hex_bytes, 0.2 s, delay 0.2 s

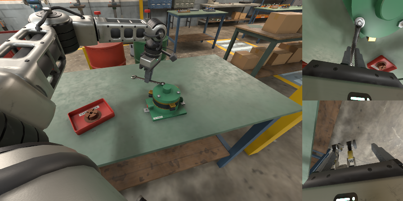R 347 204 47, 0 100 0, 83 0 -56, 110. L -15 312 484, -16 99 6, -44 -2 -90, 13. Base. Head 34 43. Camera 1271, 0 68 73, 100 0 0

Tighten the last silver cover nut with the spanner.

80080080080080080000082471F7FA87F7F9B11FFF800800800800800
